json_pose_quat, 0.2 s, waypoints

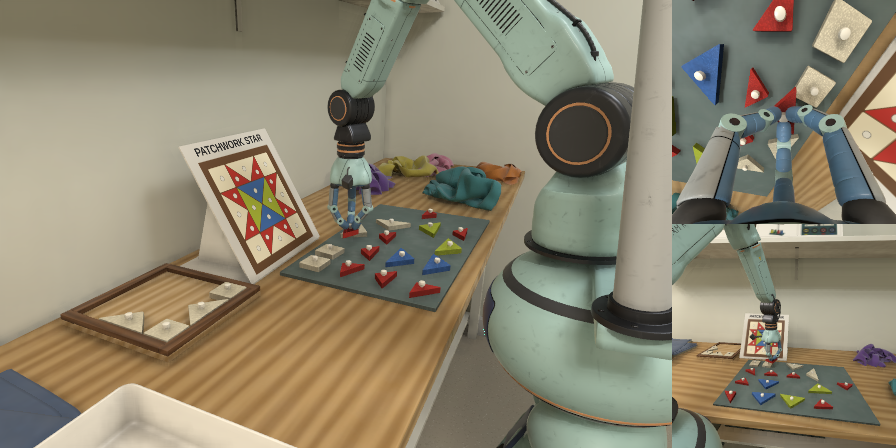R 425 -164 82, -1 -1 -100, 99 -16 0, 7, tips 0 -12 147, 10 5 146, -10 6 146. Base. Camera 16 740 419, 42 -85 -33, -90 -44 1
{"arm": {"position": [0.425, -0.164, 0.082], "rotation": [0.003, 0.763, 0.646, -0.007], "gripper": 0.007, "thumb": [0.000, -0.012, 0.147], "index": [0.010, 0.005, 0.146], "middle": [-0.010, 0.006, 0.146]}, "base": [0.000, 0.000, 0.000]}

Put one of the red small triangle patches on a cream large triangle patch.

{"arm": {"position": [0.435, -0.047, 0.082], "rotation": [0.000, 0.728, 0.685, -0.002], "gripper": 0.000, "thumb": [0.000, -0.006, 0.144], "index": [0.003, 0.002, 0.143], "middle": [-0.005, 0.003, 0.143]}}
